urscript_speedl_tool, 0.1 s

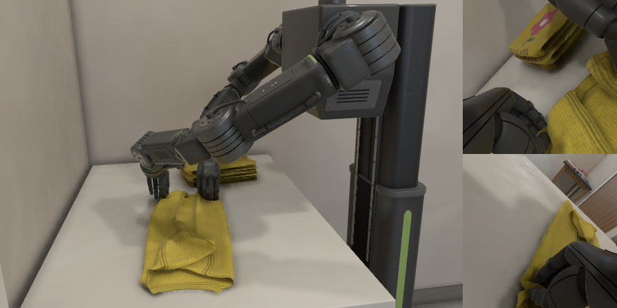R -57 448 1121, 0 100 0, 7 0 -100, 0, tips 13 37 102, 17 50 106, 3 49 105, -11 43 103, -23 43 92. L -201 451 1125, 0 100 4, 2 4 -100, 0, tips 14 -39 100, 18 -51 104, 3 -52 103, -10 -51 103, -23 -53 92. Base. Camera 464, -1 28 96, 100 2 0

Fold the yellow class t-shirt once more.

speedl(in_tool([0.000, 0.000, 0.000, 0.00, 0.00, 0.00]), a=5) # right
rq_move(255) # right
set_thumb([0.000, 0.000, 0.000]) # right
set_index([0.000, 0.000, 0.000]) # right
set_middle([0.000, 0.000, 0.000]) # right
set_ring([0.000, 0.000, 0.000]) # right
set_little([0.000, 0.000, 0.000]) # right
speedl(in_tool([0.000, 0.003, 0.000, 0.00, 0.00, 0.00]), a=5) # left
rq_move(255) # left
set_thumb([0.000, 0.000, 0.000]) # left
set_index([0.000, 0.000, 0.000]) # left
set_middle([0.009, 0.009, 0.006]) # left
set_ring([0.000, 0.000, 0.000]) # left
set_little([0.005, 0.014, 0.000]) # left
set_base([0.000, 0.000, 0.00])
